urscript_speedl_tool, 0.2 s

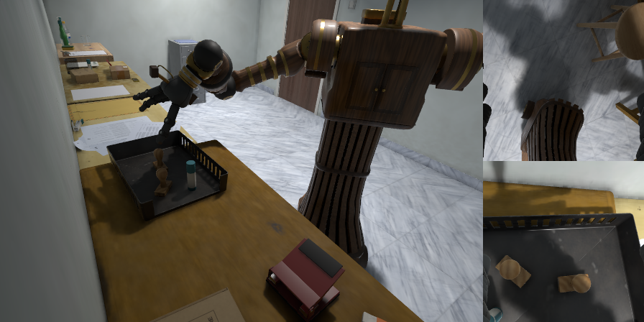R -232 298 688, -65 73 -20, -52 -24 82, 126, tips 0 -75 145, 23 98 133, 0 74 146, -23 102 129. L 773 238 552, -17 95 -25, -97 -21 -14, 126, tips 0 76 145, 23 -74 147, 0 -74 147, -23 -74 147. Camera 1285, 2 51 86, 100 -5 0

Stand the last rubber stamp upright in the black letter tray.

halt
